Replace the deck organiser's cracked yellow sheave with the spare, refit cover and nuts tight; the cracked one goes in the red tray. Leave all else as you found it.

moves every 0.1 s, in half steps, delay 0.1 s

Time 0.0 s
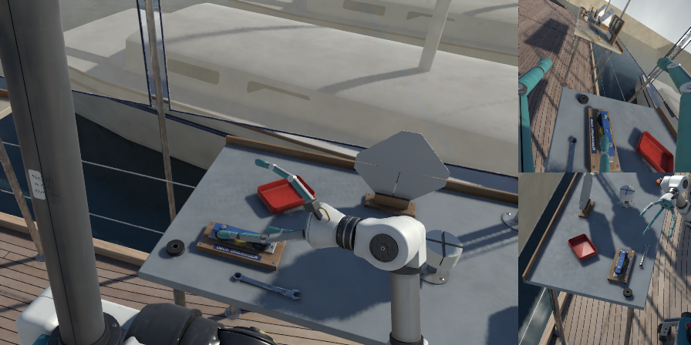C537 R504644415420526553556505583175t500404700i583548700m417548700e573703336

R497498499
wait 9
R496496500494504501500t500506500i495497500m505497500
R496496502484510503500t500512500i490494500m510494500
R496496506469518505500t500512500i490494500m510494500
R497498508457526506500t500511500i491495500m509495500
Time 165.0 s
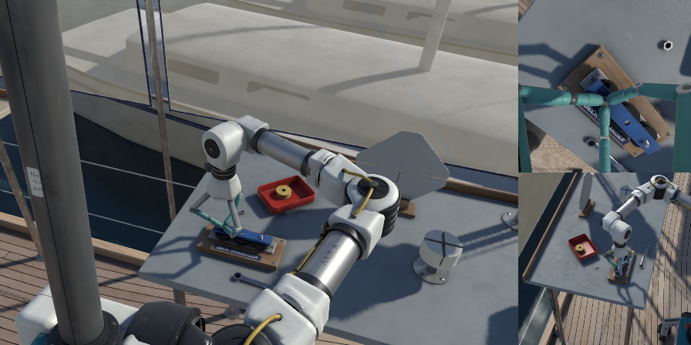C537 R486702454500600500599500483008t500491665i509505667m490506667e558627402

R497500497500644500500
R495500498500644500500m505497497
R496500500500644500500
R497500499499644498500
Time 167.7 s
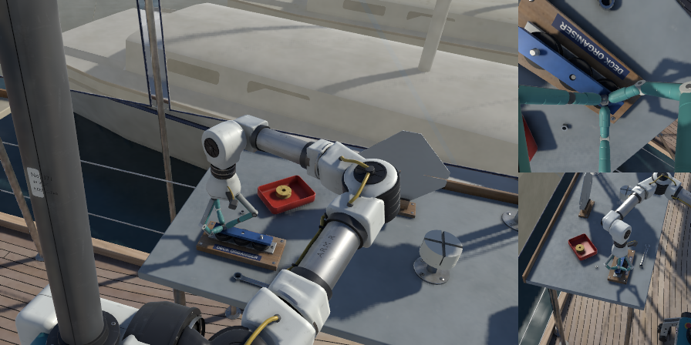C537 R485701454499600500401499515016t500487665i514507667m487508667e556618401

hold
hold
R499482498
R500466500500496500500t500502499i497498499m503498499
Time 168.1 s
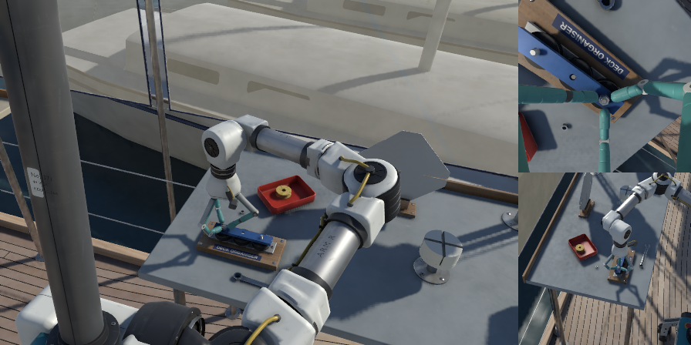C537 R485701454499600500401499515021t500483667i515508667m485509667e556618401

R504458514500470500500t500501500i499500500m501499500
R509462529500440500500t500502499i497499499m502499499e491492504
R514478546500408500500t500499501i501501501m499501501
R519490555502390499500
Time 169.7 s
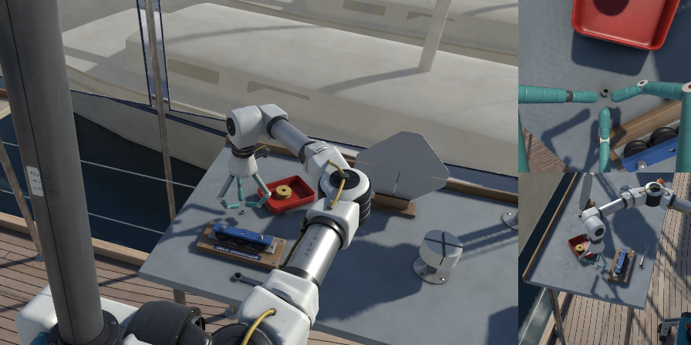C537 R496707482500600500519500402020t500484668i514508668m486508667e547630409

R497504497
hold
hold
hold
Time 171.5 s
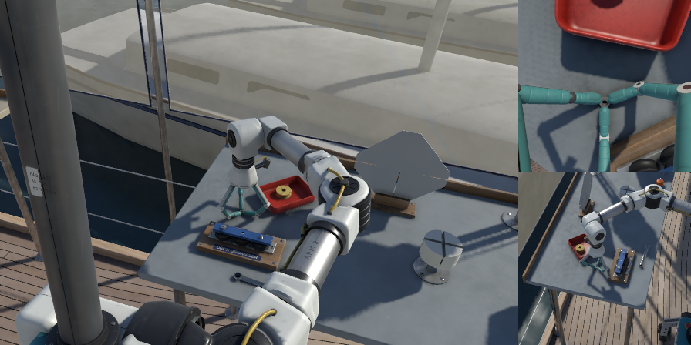C537 R496715482500600500516500401011t500489667i510506668m489506668e548634409

Rt500503497i495497496m505497496
Rt500504496i494496495m506497495
Rt500504498i494497497m505497497
hold
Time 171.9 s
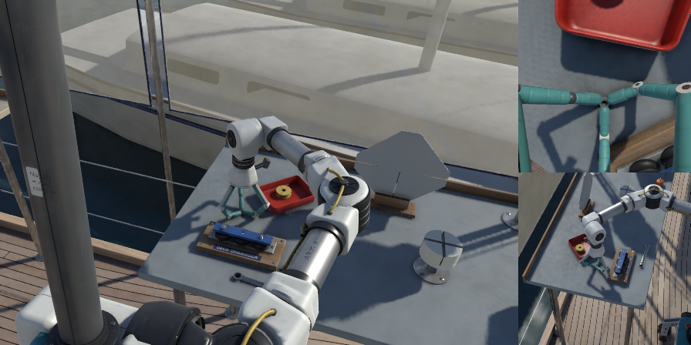C537 R496715482500600500516500401009t500489666i509505667m490505666e548634409

hold
R497488499
R497476499500498500500
R497452499500490500500e499474498
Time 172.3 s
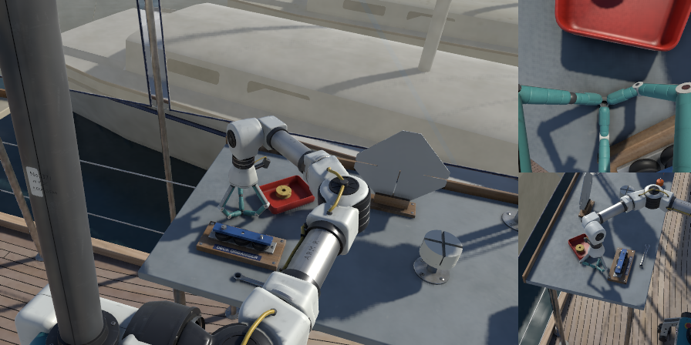C537 R496714482500600500516500401009t500489666i509505667m490505667e548633409

R498432496500474500500
R499414494500440500500
R501408488500406500500
R508424474500382500500
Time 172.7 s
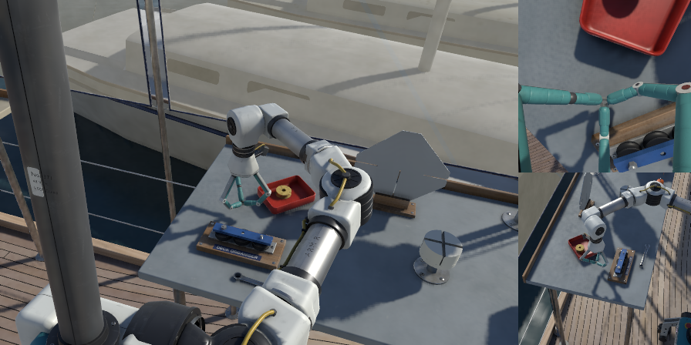C537 R496702481500600500543500410009t500489666i509505667m490505667e548627408

R513450461500372500500
R520476447500368500500
R521490440500368500500
R522494437500368500500
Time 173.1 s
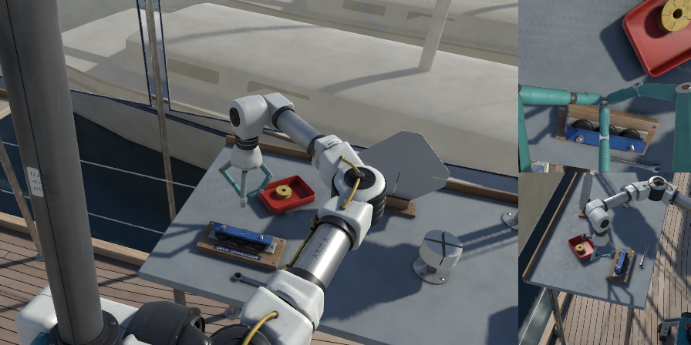C537 R499695474500600500593500462009t500489666i509505667m490505667e555625404

R521498435500368500500e550506464
R522498437500368500500e549504462
R521498435500366500500
R523498435500366500500
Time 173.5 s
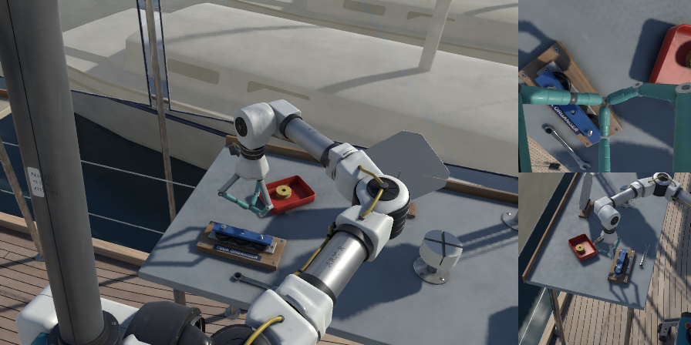C537 R503695464500600501593500537009t500489666i509505667m490505667e563626397

R523496435500368500500
R524498436497368499500
R522498437497370499500
R518500443497380499500e535508462
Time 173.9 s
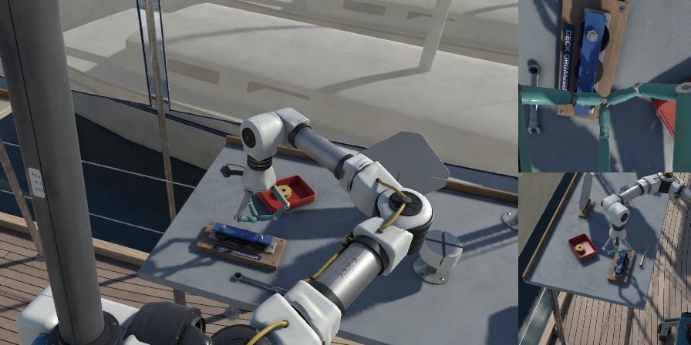C537 R508695453500600500542500591009t500489666i509505667m490505667e571628390

R515504451500398500500e534506463
R510512465500428500500
R503522479500458500500
R500522491497482499500
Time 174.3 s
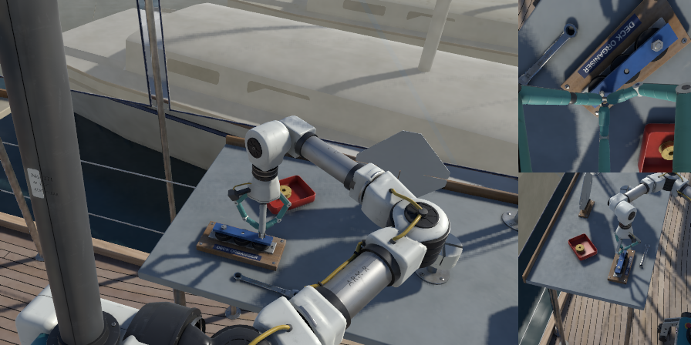C537 R510697446500600500495500600009t500489666i509505667m490505667e575629386

hold
hold
R497498499500500500500
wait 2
R497500499
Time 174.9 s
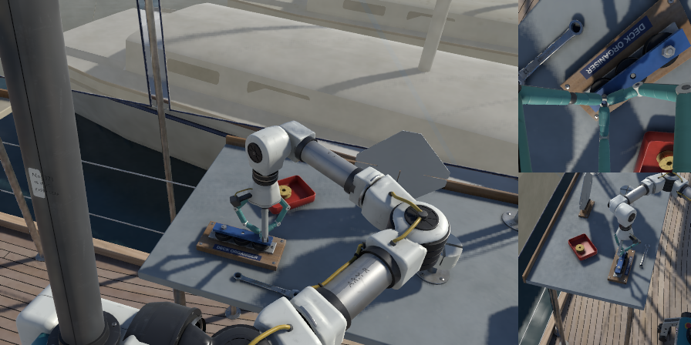C537 R510699446500600500492500600009t500489666i509505667m490505667e575630386

R496504500
R496506500i495496496
R496506500
R497504499
hold
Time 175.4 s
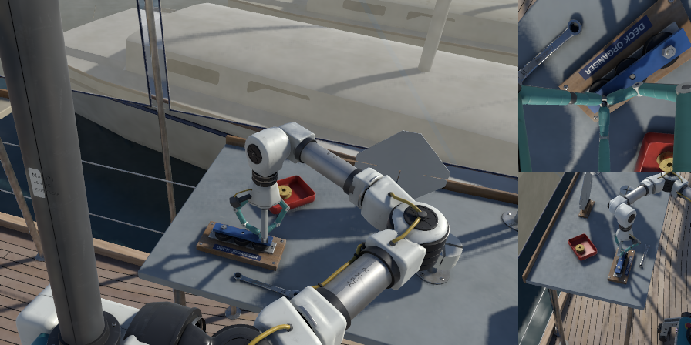C537 R510700446500600500492500600009t500489666i509505667m490505667e575630386

R497502499
R497502499
R497504499
hold
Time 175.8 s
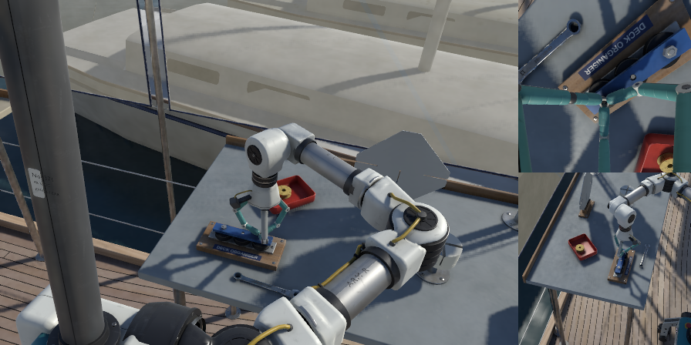C537 R510701446500600500492500600009t500489666i509505667m490505667e575631386

hold
R497500499i495498498
hold
hold
R497498499500510500500
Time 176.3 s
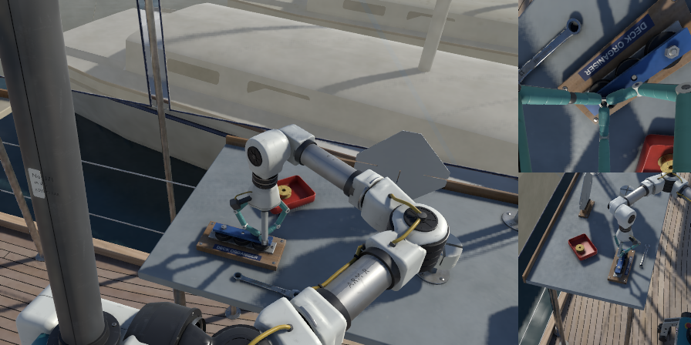C537 R510702446500600500492500600009t500489666i509505667m490505667e575631386

R497498499500522500500
R499498498500542500500
R499498498500562500500
R497498499500592500500
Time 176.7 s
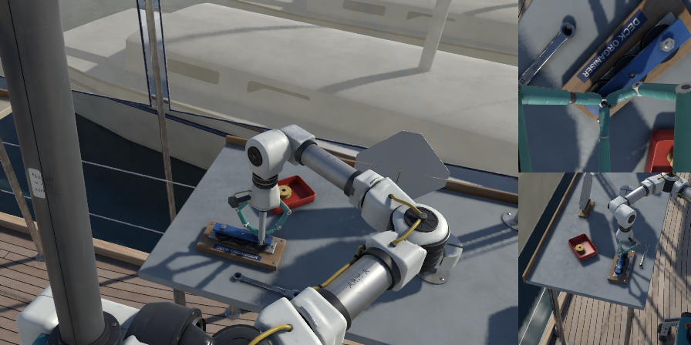C537 R510702446499600500512500599009t500489666i509505667m490505667e575631386

R497498499499616498500
R497498499499632498500e501492497
R497498499499638498500
R497498499500638500500
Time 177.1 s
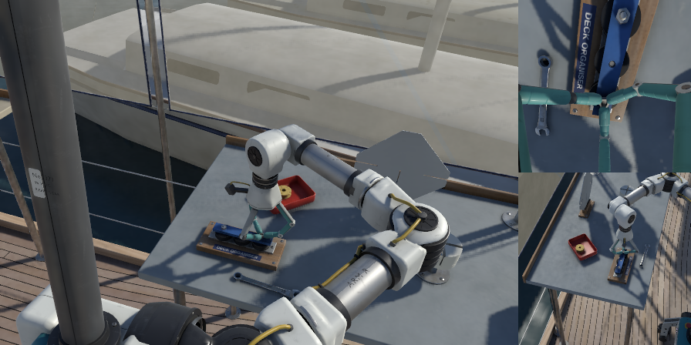C537 R510702446500600500573500568009t500489666i509505667m490505667e575630386

R497498499502638499500
R497498499500640500500e501492497
R497498499499640498500
R497498499500640500500
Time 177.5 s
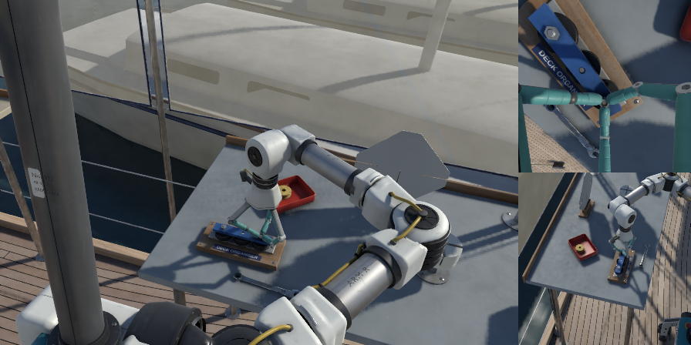C537 R510702446500600500600500495009t500489666i509505667m490506667e575628386

R497498497500640500500
R497498497500640500500
R497498497499640498500e501492497
R497498499499640498500m504496498
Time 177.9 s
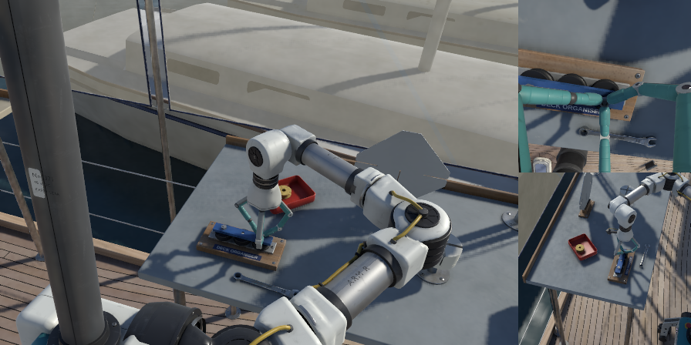C537 R510702446499600500566500425009t500489666i509505667m490506667e575628385

R497498499499640498500
R497498499500640500500
R497498499500640500500e501492497
R496498500499640498500
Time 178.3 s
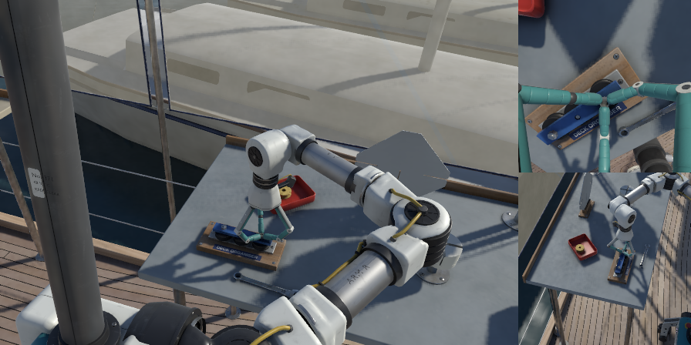C537 R510702446499600500492500400009t500489666i509505667m490505667e575626385

R496498500499640498500
R496498500499640498500
R497498499500640500500e499492498
R497498499500640500500
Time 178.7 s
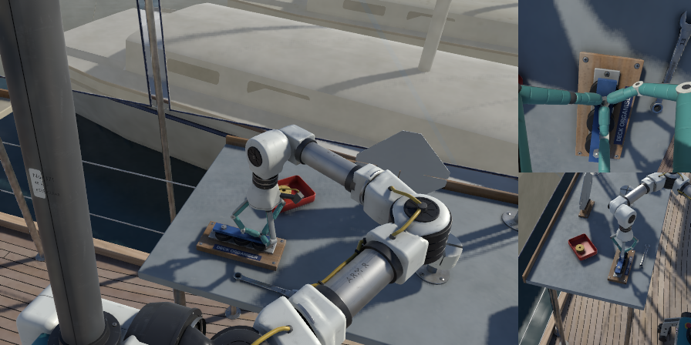C537 R510702446500600500422500437009t500489666i510505667m490505667e575624385

R497498499500640500500
R497498499500640500500
R497500499499632498500e499490498
R497498499499594498500
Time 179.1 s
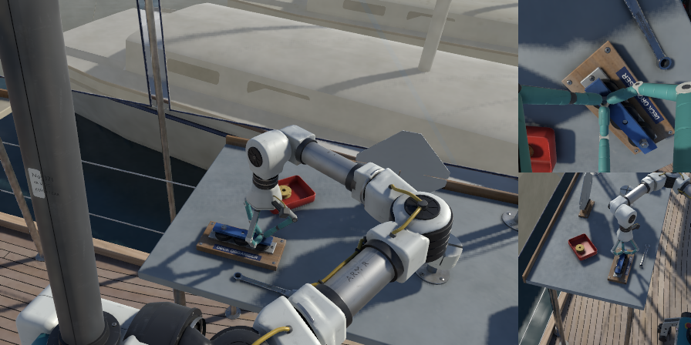C537 R510702446500600500401500511009t500489666i509505667m490505667e575623385

R497498499500552500500
hold
hold
hold
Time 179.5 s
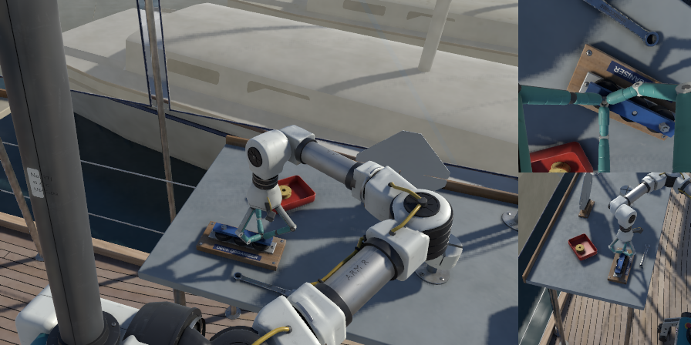C537 R510702446500600500406499534009t500489666i509505667m490505667e574622385

hold
R497498499499496498500t500502499i497499499m502498499
R497498499499490498500t500501500i499500500m501500500
R497498499500474500500t500499500i501500500m499500500
R497498499500452500500t500498500i502501500m499501500
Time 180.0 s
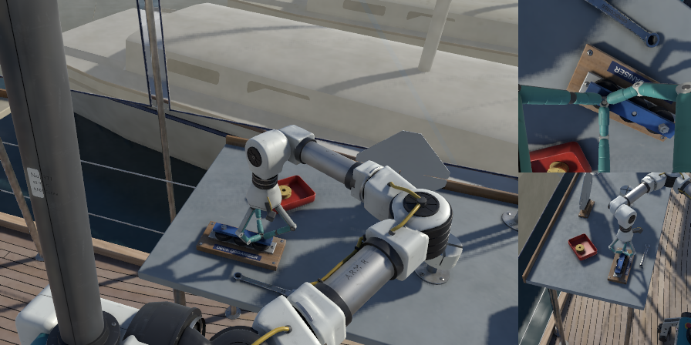C537 R510702446500600500404500529010t500488667i510505668m490505667e574622385

R497498499500418500500t500498500m498501500
R497498499500388500500t500497500i502501500m497502500
R497496499500366500500t500496500i503502500m497502500e504508498
R497498499500358500500
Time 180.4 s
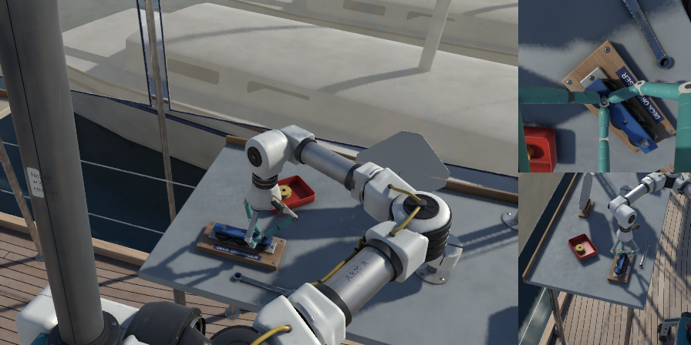C537 R510702446500600500404500474017t500485667i513507668m486507668e575624385

R497498499500354500500t500499500i503502500
R497498499500354500500m499501500
R497498499500354500500i501501500
R497498499502354499500t500499501e504512498
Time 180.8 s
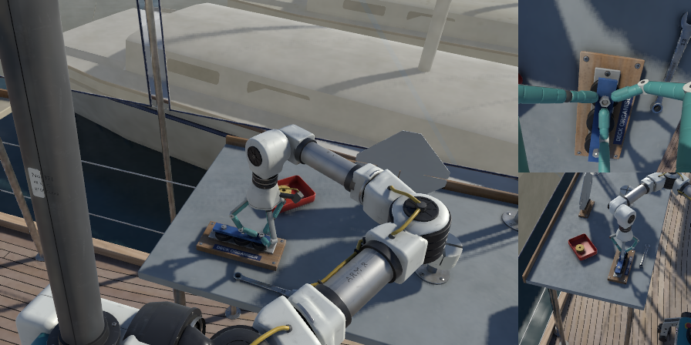C537 R510702446500600499455499411021t500484667i515509668m485508668e575625386

R497498499502354499500
R497496499502354499500
R498496496500354500500
R499498498500354500500e502510499
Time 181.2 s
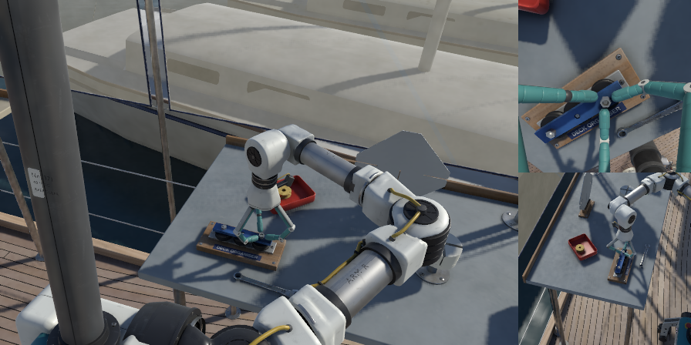C537 R510702446500600500536500407022t500483668i515509668m485508668e575627386

R497498499500354500500
R497498499500356500500
R497498499500356500500
R497498499500354500500e502508499
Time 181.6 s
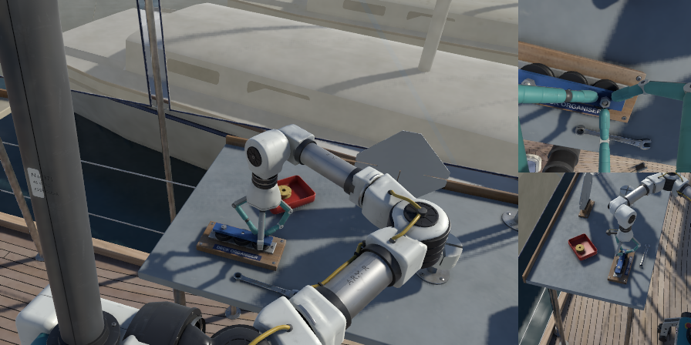C537 R510702446500600500593500464022t500483668i515509668m485508668e575629386

R497498499500354500500
R497496497500354500500
R497498497500354500500
R499498498500354500500e505506496
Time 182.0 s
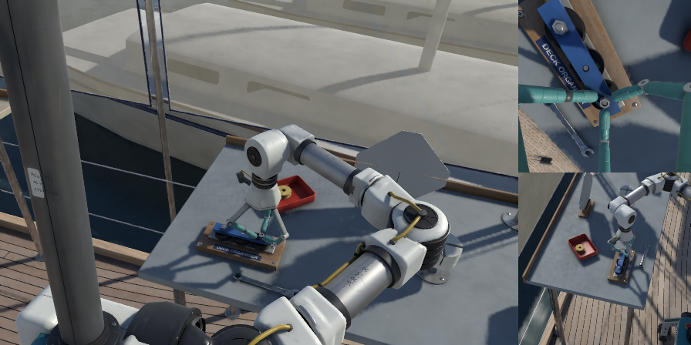C537 R510702446500600500589500546022t500483668i515509668m485508668e575630386

R499498498500354500500
R497496499500354500500
R497498499500354500500
R497498499500362500500
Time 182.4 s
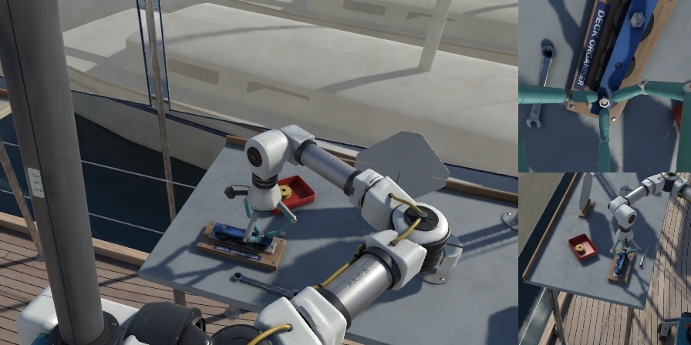C537 R510701446500600500525500597022t500483668i515509668m485508668e575631386

R497498499500402500500
R497498499500446500500
hold
hold
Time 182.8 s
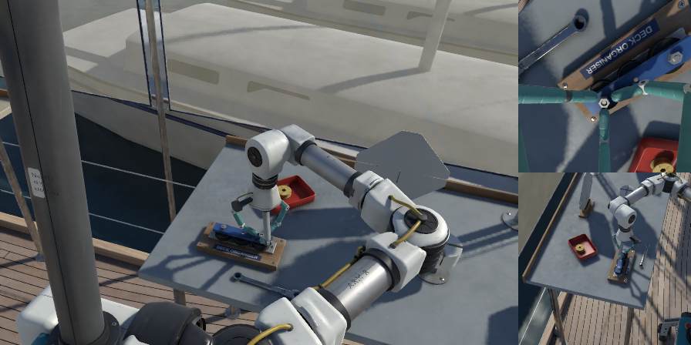C537 R510702446500600500482500598022t500483668i515509668m485508668e575632386

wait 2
R499496498500504500500t500505500i495497500m505498500
R499496498500506500500
R499496498500510500500t500505500m505498500
R497498499500514500500t500505500i495497500m504497500
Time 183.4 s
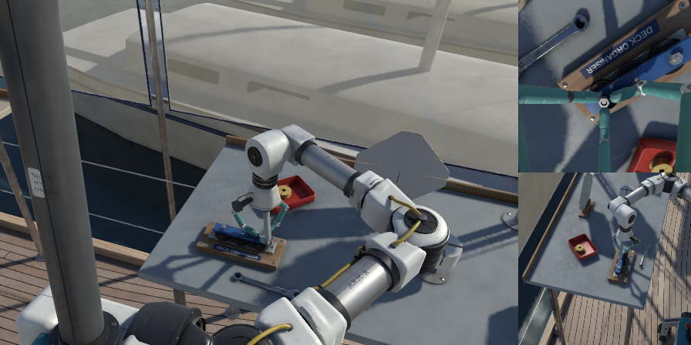C537 R510702446500600500484500599013t500487668i511506668m489507668e575632386

R497498499500526500500t500501500i495497500m504497500e501494497
R497498499500542500500t500501499i499499499m501499499
R497498499499576498500t500504497i497498497m504498497
R497500497499608498500t500506496i494498495m505497496
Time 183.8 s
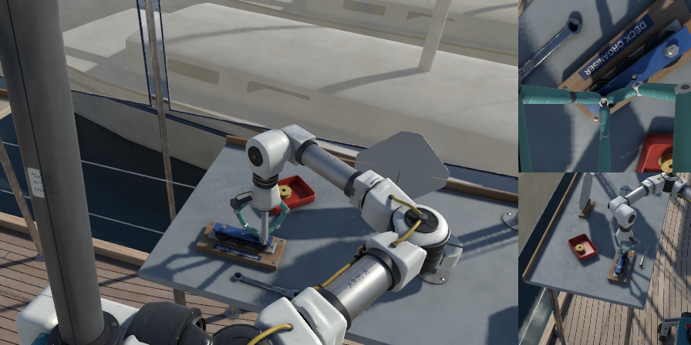C537 R510701446500600500500500600010t500488668i510505668m490506668e575631386

R497498497500632500500
R497498497500642500500e503494497
R497496499500646500500i495497497
R497498499500646500500t500504498
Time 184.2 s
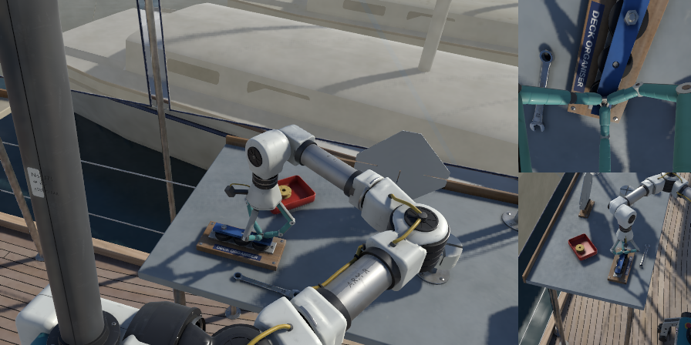C537 R510702446500600500567500574009t500489667i509506667m491506667e575630386

R497498499500646500500
R497498499500646500500
R497498499499646498500e501492497
R497498499499646498500
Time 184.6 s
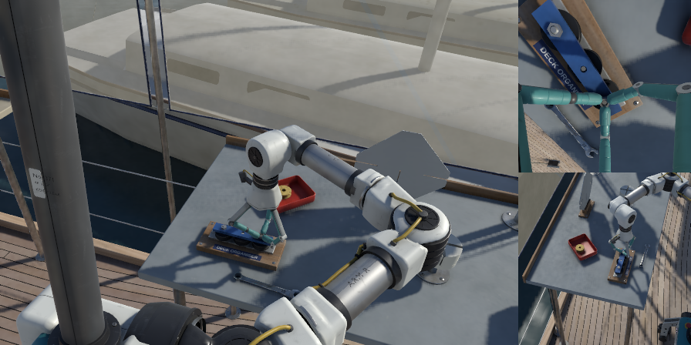C537 R510702446499600500600501499009t500489667i509506667m491506667e575629386

R497496499499646498500
R497496499500646500500
R497496499500646500500e499488498
R497498499500646500500
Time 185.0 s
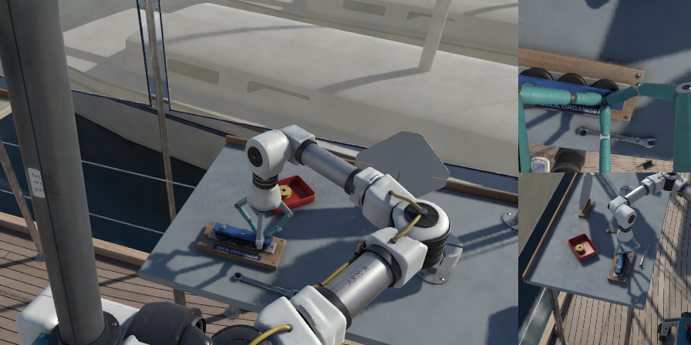C537 R510702446500600500566500425009t500489667i509505667m491506667e575628385

R497496499499646498500
R497498499499646498500m506496496
R497498499499646498500
R497498499500644500500e499490498
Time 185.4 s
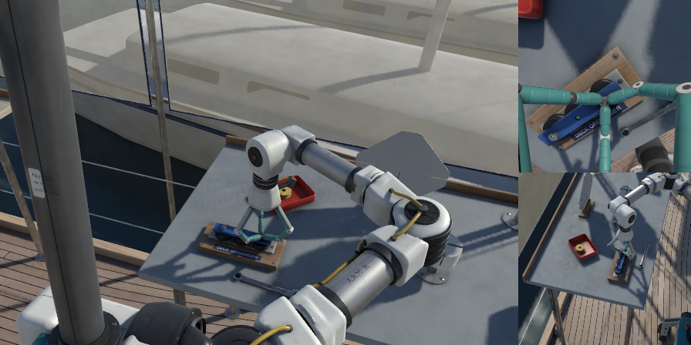C537 R510702446500600500489500401009t500489667i509506667m491506667e575626385

R497498499500644500500
R497496499500646500500
R497496499500646500500
R497498499500646500500
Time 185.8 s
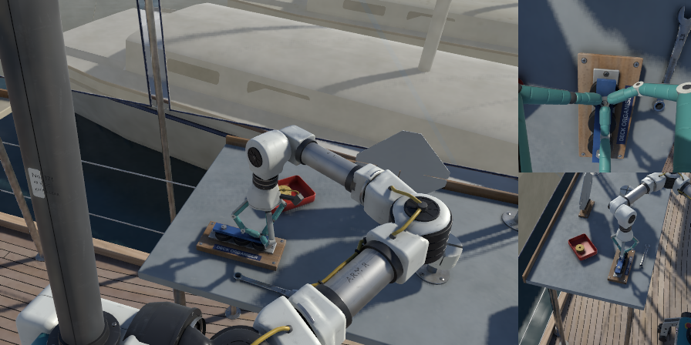C537 R510702446500600500419500442009t500489667i510505667m491506667e575624385

R497498499500646500500e499490498
R497498499500638500500
R497496499498600501500
hold
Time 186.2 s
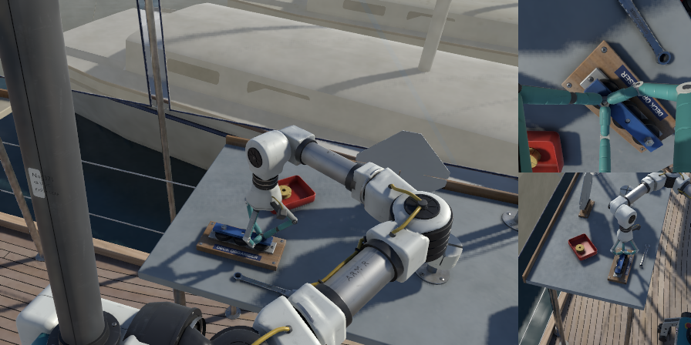C537 R510702446500600500402500519009t500489667i510505667m491506667e574622385

hold
R497498499499504498500
hold
hold
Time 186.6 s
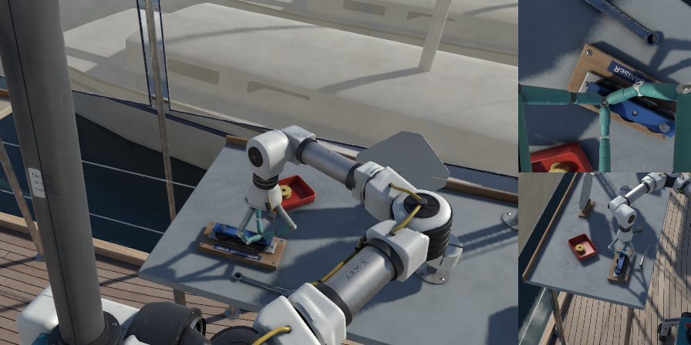C537 R510702446500600500406500533009t500489667i510505667m491506667e574622385

hold
R497498499500496500500t500502499i497499498m502498498
R497498499500490500500t500500501i499500500m500500501
R497498499500474500500t500499500i501500500m499501500
